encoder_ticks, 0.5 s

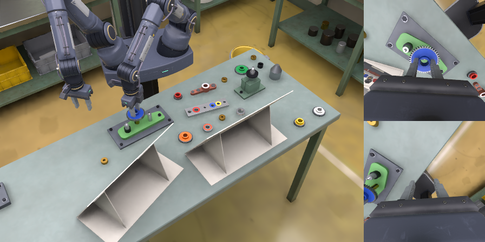R joints 25 12 1 120 -27 43 29, 337 -361 982, 0 0 -100, -55 -83 0, 50. L joints -48 61 -7 78 -9 55 99, 422 -151 956, 0 0 -100, -75 66 0, 31. Torso joints 581. Base. Camera 1497 -267 2091, -63 19 -75, 32 95 -3
2335,2181,2062,3411,1735,2543,2374,50,1498,2747,1964,2939,1942,2671,3174,31,581,0,0,2048

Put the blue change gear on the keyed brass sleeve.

2335,2181,2062,3412,1735,2542,2374,50,1502,2764,1962,2944,1942,2648,3174,0,581,0,0,2048
